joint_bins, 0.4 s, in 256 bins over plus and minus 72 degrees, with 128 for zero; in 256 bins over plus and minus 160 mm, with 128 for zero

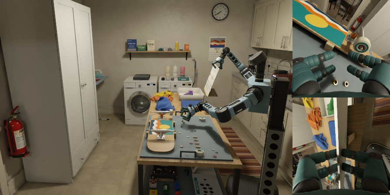R joints 118 67 -70 80 -85 111 -1, 483 -419 410, 42 13 -90, -86 -27 -44, 0, tips 19 -7 107, 19 5 108, -19 6 108, -19 -7 108. L joints 56 46 -73 105 0 -85 -150, 618 273 90, 80 44 -41, 60 -66 45, 25, tips 19 21 108, 19 -21 109, -19 -21 109, -19 21 109. Torso joints 689. Base. Camera 54 1954 738, 45 -85 -26, -88 -47 -1

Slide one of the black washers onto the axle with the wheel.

128 128 128 128 128 128 128 0 128 128 128 128 128 128 128 128 128 128 128 128 126 137 144 135 170 117 126 54 128 129 129 128 126 130 128 127 130 128 130 130 128 128 128 128
